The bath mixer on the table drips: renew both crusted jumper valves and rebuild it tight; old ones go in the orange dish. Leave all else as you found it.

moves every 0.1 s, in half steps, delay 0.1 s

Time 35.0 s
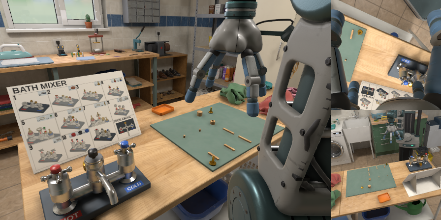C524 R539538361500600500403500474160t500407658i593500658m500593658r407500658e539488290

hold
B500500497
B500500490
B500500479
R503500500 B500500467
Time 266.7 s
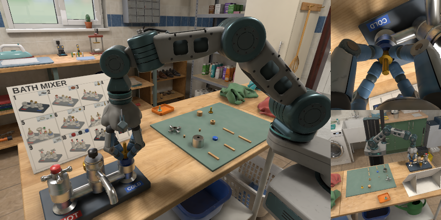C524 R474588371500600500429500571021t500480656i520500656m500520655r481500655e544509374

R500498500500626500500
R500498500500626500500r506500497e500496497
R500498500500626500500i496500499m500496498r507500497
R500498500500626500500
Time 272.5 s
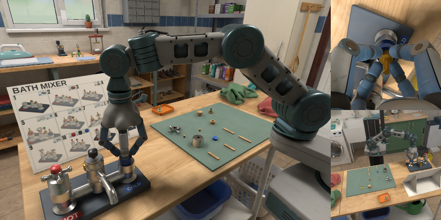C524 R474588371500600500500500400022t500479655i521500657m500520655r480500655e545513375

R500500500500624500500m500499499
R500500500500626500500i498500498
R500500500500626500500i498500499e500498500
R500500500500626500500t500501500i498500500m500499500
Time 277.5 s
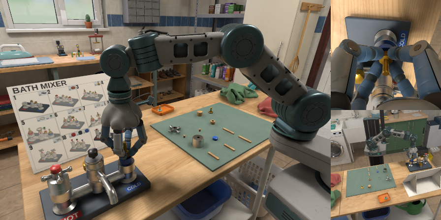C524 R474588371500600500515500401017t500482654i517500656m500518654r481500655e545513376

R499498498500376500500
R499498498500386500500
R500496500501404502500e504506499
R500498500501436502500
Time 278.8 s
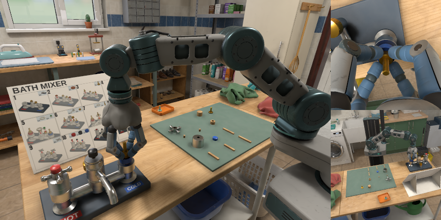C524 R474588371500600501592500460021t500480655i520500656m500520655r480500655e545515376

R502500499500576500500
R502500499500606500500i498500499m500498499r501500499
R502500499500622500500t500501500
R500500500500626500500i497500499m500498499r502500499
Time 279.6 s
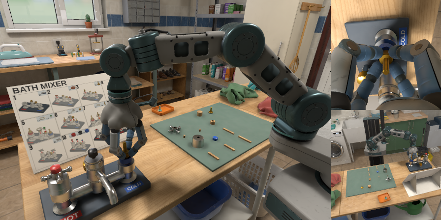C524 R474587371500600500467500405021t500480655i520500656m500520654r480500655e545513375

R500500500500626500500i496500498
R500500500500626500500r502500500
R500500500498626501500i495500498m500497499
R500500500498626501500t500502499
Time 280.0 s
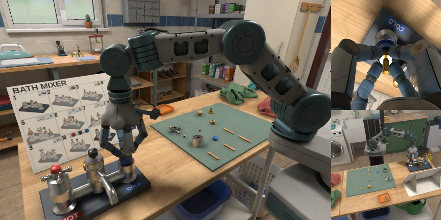C524 R474587371500600500406500467020t500481655i520500656m500520655r480500655e545511375

R500500500500626500500t500503499
R500500500500626500500
R498500501500624500500i494500498e500500500
R500500500500624500500
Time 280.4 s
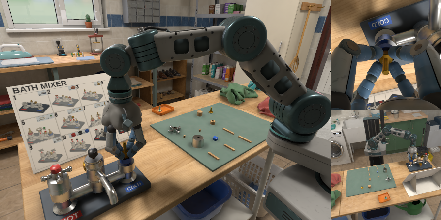C524 R474587371500600500415500553020t500481655i519500656m500520655r480500656e545509374

R500500500500626500500t500503498i494500497m500496498
R500500500500626500500r503500498
R501500502498626501500
R501500502500626500500
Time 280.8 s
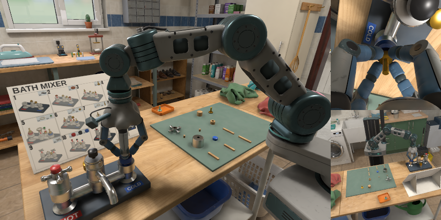C524 R473587371500600500500500600020t500481654i519500656m500520655r479500655e544508373

R501500502500626500500
R500500500500620500500i494500497
R503498500501604502500m500495498
R502500499500582500500r504500498
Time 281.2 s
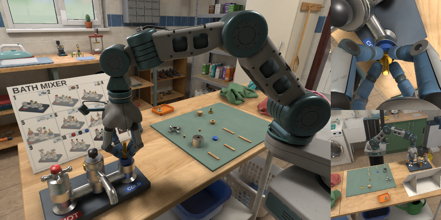C524 R473587371500600500569500573020t500481654i519500656m500520655r479500655e544507372

R502500499500546500500i494500497
hold
hold
Rt500497502i498500500m500502502r498500502
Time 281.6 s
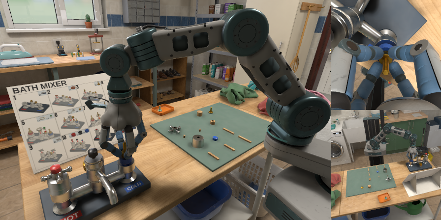C524 R473588371500600500586500550020t500481654i519500656m500520655r480500655e544506372

R500498500500498500500t500500501i492500497m500495499r505500499
R500500500500496500500t500507497i482500491m500485493r516500493
R502500499500494500500t500514493i475500485m500477487r524500486
R502500499500490500500t500510495i479500488m500481490r519500489e501506504
R502500499500478500500t500511494i476500485m500479488r522500487
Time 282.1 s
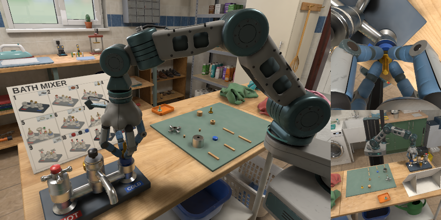C524 R474587371500600500585500553017t500482654i518500656m500518655r481500655e544506372

R502500499500462500500t500513493i473500483m500476486r525500485
R500500500500428500500t500515491i470500480m500474483r527500482
R500500500500396500500
R502500499500378500500t500513493r526500483
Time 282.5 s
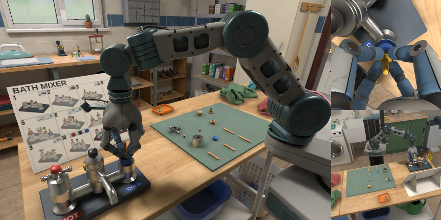C524 R473587371500600500567500575016t500483654i517500656m500518655r481500655e544507372

R502508499500374500500t500508496i481500487m500483489r518500489
R502508499499374498500i480500486m500482488r519500488
R502508499500376497500t500509495i479500485m500481487r520500487
R502508499502376499500
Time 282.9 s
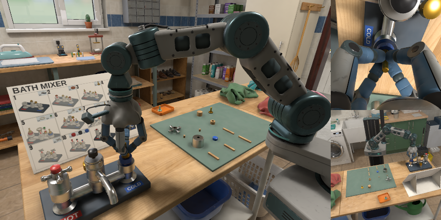C524 R473586371499600500474500597006t500487652i511500652m500512652r487500652e545508373

R503508500500374500500e499512508
R501508502499374498500e498514510
R501508502500376497500e497514505
R501508502502376499500e500512503
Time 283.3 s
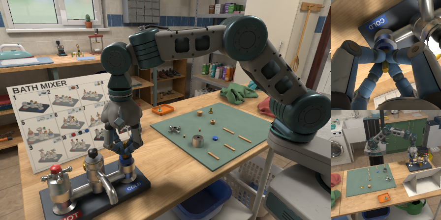C524 R473586371499600499413500550007t500487652i511500653m500512652r487500652e545509375

R501508502500376500500
R501508502500376500500
R500508503500376500500
R498508501502374499500
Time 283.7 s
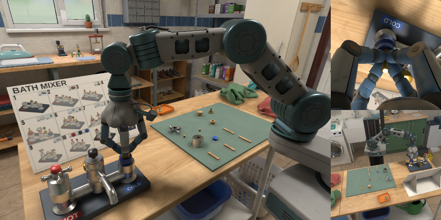C524 R474586371500600499411499455007t500487652i511500653m500512652r486500652e545511375

R498508501502374499500
R498508501500376500500
R498508501500376500500
R498508501500376500500e501516504
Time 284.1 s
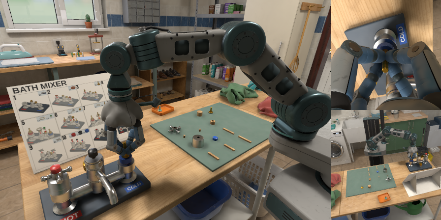C524 R474586371500600500469500405007t500487652i511500653m500512652r486500652e545512376

R498508501500376500500
R498508501500374500500
R497508500500378500500
R497508500500394500500
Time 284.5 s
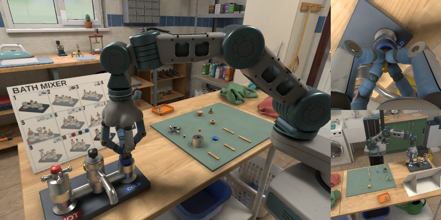C524 R474586371501600500554500416007t500487652i511500653m500512652r486500652e545514376

R499508498500416500500
R499508498500450500500
hold
hold
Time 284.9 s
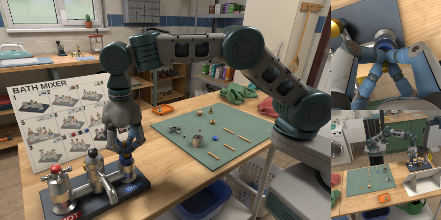C524 R474586371501600500592500462007t500487652i512500653m500512652r486500652e545514376

hold
R500500500500500500500
hold
hold
hold
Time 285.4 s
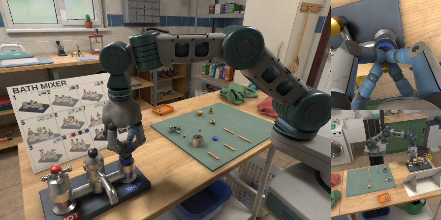C524 R474586371500600500593500463007t500487652i512500653m500512652r486500652e545514376

R499504498500502500500i479500486m500482488r520500487
R499508498500506500500t500502500i490500494m500491495r510500495
R499508498500520500500t500493504i505500502m500505503r496500502
R499508498500536500500t500488506i513500505m500512505r489500505
R499508498500570500500t500486506i515500505m500514506r487500506
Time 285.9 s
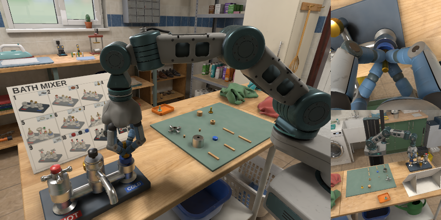C524 R474586371500600500589500455008t500486653i512500653m500513652r486500652e545514376

R499510498500600500500t500490504i516500505m500515506r486500506
R500504500500618500500t500497501i512500504m500509503r494500502
R500498500500620500500t500501500i503500501m500502501r499500500
R500498500500620500500i498500499m500498499r502500499
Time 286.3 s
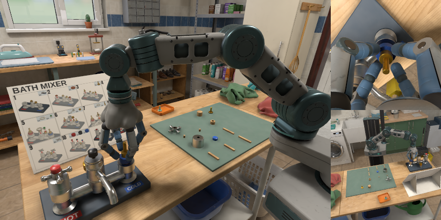C524 R474587371500600500548500412035t500473658i527500658m500527658r473500658e545513375

R500500500500618500500i496500499
R500500500500618500500e501500502
R501500502500620500500
R501500502500620500500
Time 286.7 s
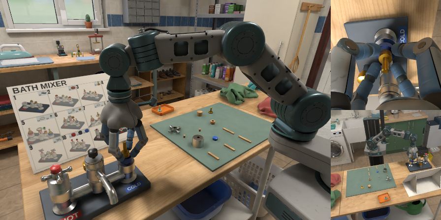C524 R473587370500600500456500410032t500475658i526500658m500526657r475500657e545512375

R500500500500618500500
R500500500500618500500
R500500500500620500500
R500500500500620500500
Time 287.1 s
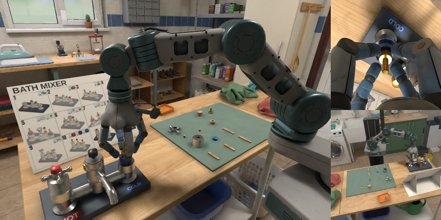C524 R474587371500600500403500474032t500475658i525500658m500525657r475500657e545510375

R500500500500618500500
R501498502498618501500
R501500502498620501500e501494502
R500500500500620500500
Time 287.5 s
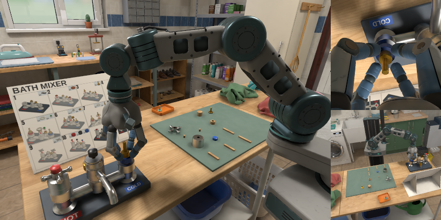C524 R474587371500600500417500556032t500475658i525500658m500525657r475500657e545509374

R500500500500618500500
R500500500500618500500
R501498502500620500500
R500500500500620500500e500498497
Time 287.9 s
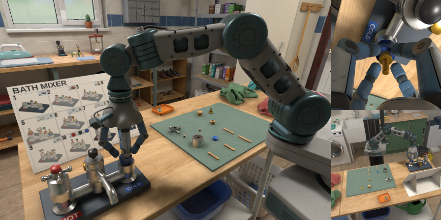C524 R474587371500600500488500599032t500475658i525500658m500525657r475500657e544507373

R499500498500616500500
R501500502500602500500
R500498500500582500500
R502500499500548500500
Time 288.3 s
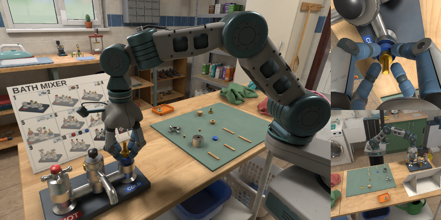C524 R474587371500600500555500583032t500475658i525500658m500525657r475500657e544507373

R500500500
hold
hold
hold
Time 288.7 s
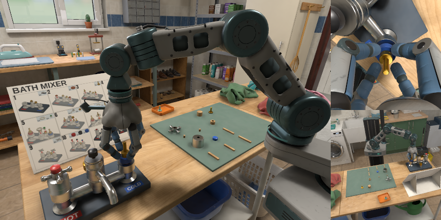C524 R473587371500600500572500570032t500475658i525500658m500525657r475500657e544506372

Rt500506500i495500500m500495500r505500500
R501500502500496500500
R500500500500492500500t500506500i495500500r505500500
R500500500500490500500t500506500i494500500m500495500r505500500
R500500500500480500500t500501500i495500500m500495500r505500500
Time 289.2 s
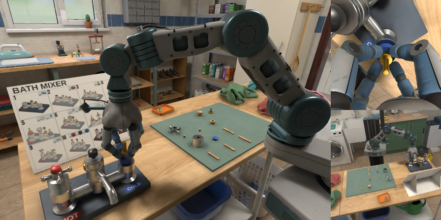C524 R473587371500600500569500572022t500480658i521500658m500521658r479500658e544506372

R501500502500464500500t500502499i498500499m500498499r502500499
R501500502500430500500t500510494i486500492m500485492r514500492
R500500500500400500500t500519489i473500483m500474484r526500484
R500500500500386500500t500524485i466500476m500466477r534500477
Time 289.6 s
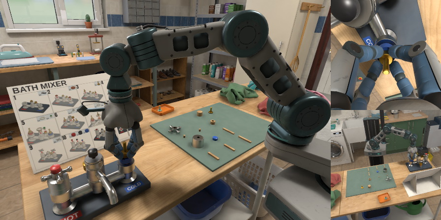C524 R474587371500600500547500588020t500481658i519500658m500520658r480500658e544507372

R500498500500382500500t500523486i467500478
R500498500500382500500
R500498500498382501500e503510510
R500498500498380501500
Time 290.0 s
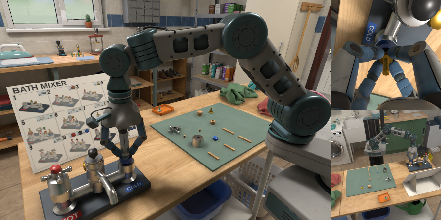C524 R474587371500600500466500594017t500483657i518500657m500519657r482500657e544508373

R498498501500380500500
R498498501500382500500
R498498501500382500500
R498498501500382500500
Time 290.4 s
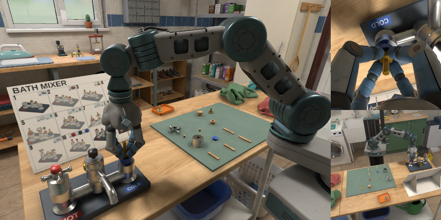C524 R474587371500600500404500527017t500483657i518500657m500519657r482500657e545510374

R497498500500382500500
R497498500500382500500
R499498498500382500500e501514504
R499498498500382500500
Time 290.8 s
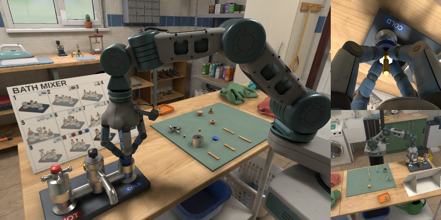C524 R474587371501600500416500446017t500483657i518500657m500519657r482500657e545511375

R499498498500380500500
R499498498500380500500
R499498498500382500500
R499498498500382500500
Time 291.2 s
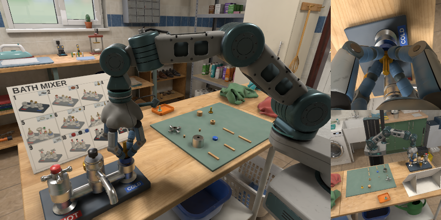C524 R474587371501600500485500401017t500483657i518500657m500519657r482500657e545513376

R499498498500382500500
R499498498500382500500
R500498497500384500500e503508500
R500498497498396501500
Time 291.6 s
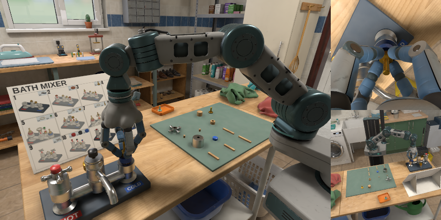C524 R474587371501600500564500423017t500483657i518500657m500519657r482500657e545514376

R502498499498416501500
R502496499500452500500
R502494499500482500500
R502492499
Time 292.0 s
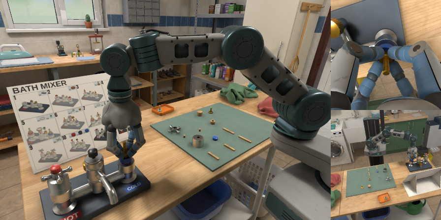C524 R473587371500600500592500462017t500483657i518500657m500519657r482500657e545514376

R502490499
hold
hold
R502494499
R502498499
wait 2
R502498499500502500500t500517491i475500485m500474485r525500485
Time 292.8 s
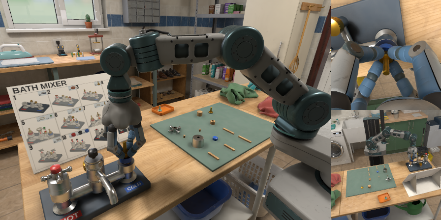C524 R473587371500600500593500463017t500483657i518500657m500519657r482500657e545514376

R502498499500506500500t500506498i491500496m500491496r509500496
R502498499500518500500t500499500i501500500m500501500r499500500
R502498499500536500500t500497500i503500500m500503500r497500500
R502500499500568500500t500496499i504500499m500505499r495500499
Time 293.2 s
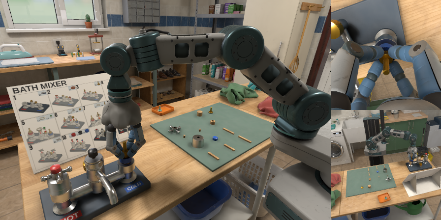C524 R473587371500600500587500451021t500480658i521500658m500521657r480500657e545514376

R500500500502598499500t500497499i503500499
R500500500502612499500m500502500r498500500e497504497
R500500500500616500500t500498500
R501500502500616500500i501500501m500500501r499500501
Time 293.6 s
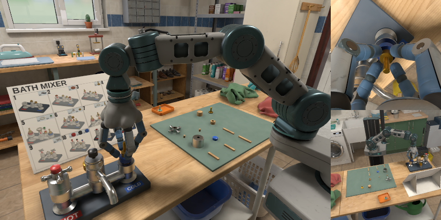C524 R473587370500600500540500409028t500478657i523500657m500524657r476500656e545514375

R501500502500616500500t500498501i501500501
R499500498500616500500i501500501
R501498502500614500500i501500500m500501500
R501498502500600500500r499500500
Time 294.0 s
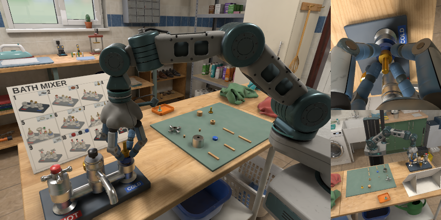C524 R474587371500600500459500409030t500475657i524500658m500524657r476500657e545513375

R500500500500580500500
R500500500500548500500
hold
hold
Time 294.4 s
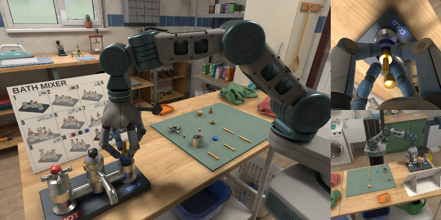C524 R474587371500600500421500438031t500475658i525500657m500525657r475500657e545511375

hold
Rt500505500i495500500m500495500r504500500
R500500500500496500500
R500500500500492500500t500505500r504500500
R500500500500488500500t500505500i495500500m500495500r504500500
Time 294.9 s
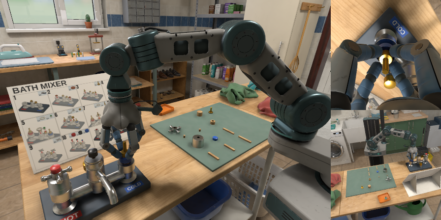C524 R474587371500600500423500437023t500479658i521500657m500521657r478500657e545511375

R500500500500480500500t500500499i495500500m500495500r504500500
R500500500500464500500t500500499i499500500m500499500r505500500
R500500500500438500500t500507497i492500496m500493496r507500497
R500500500500414500500t500516493i479500488m500480489r520500489
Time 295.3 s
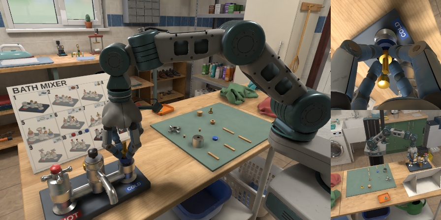C524 R474587371500600500443500418021t500480657i520500658m500520658r480500658e545512375

R500500500500400500500t500524488i468500479m500469480r531500480e503510503
R500498500500396500500t500524486i466500477m500467478r533500478
R500498500500398500500r532500478
R500498500500400500500
